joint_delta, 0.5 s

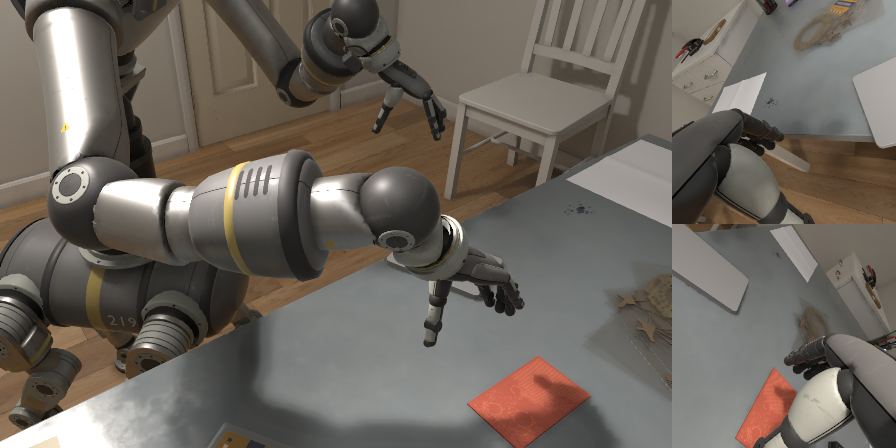R joints 55 54 -16 78 77 -69 -50, 681 -432 106, 11 -11 -99, 71 70 0, 81, tips 13 -10 103, 18 89 104, 3 90 105, -11 90 102, -24 88 86. L joints 57 0 -43 112 -1 -110 42, 596 -39 143, -3 0 -100, -100 0 3, 81, tips 13 10 103, 18 -89 104, 3 -89 105, -11 -90 102, -24 -88 86. Torso joints 171. Camera 610 -921 559, -12 81 -57, 99 15 0

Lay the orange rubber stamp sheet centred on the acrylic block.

R474557591621528506546500 L497403547587342448364500 T452
